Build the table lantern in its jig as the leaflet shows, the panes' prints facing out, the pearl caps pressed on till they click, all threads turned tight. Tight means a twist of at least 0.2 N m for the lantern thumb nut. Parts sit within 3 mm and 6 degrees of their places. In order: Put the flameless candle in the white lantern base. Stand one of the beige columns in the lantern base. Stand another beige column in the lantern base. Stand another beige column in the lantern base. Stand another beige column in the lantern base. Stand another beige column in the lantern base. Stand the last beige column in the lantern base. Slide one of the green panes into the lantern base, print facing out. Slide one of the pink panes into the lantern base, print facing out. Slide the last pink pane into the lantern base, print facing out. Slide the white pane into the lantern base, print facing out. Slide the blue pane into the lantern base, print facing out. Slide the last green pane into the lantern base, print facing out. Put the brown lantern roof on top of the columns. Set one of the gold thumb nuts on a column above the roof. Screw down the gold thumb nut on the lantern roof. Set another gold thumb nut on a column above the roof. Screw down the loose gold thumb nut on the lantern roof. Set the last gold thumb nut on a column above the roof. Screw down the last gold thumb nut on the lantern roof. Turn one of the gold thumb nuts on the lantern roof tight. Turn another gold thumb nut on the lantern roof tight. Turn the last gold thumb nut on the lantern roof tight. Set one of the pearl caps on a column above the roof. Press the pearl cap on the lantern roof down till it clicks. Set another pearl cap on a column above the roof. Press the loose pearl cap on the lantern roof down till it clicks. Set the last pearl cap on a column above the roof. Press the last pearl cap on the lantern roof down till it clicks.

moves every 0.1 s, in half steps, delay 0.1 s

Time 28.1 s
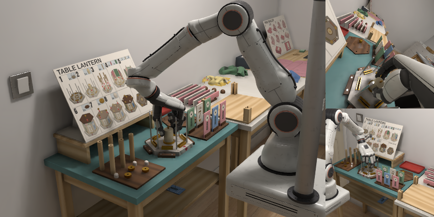C521 R502660614501600503584497555033t522538676i533591678m509592678r487556587l472555579e557540558

hold
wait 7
Rt500504499i500498499m500498499l500500501
R502498500500498500500t501500500i500499500m500499500r500500499l500500501
Rt500499500i500501500m500501500r500500499l501500500
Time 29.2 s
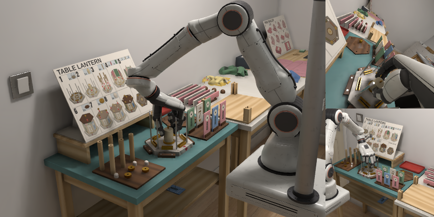C521 R502659614501600503584497555033t522537676i534591678m509592678r486556587l471555579e557540558

R502498500500498500500t500499500i500502500m500502500r500500501l501500500
R502500500500498500500t500498500i500503500m500503500r500500501
R502494498500496500500t500497500i500503500m500503500r499500500
R502470498t500492500i500509500m500510500r500500502l500500502
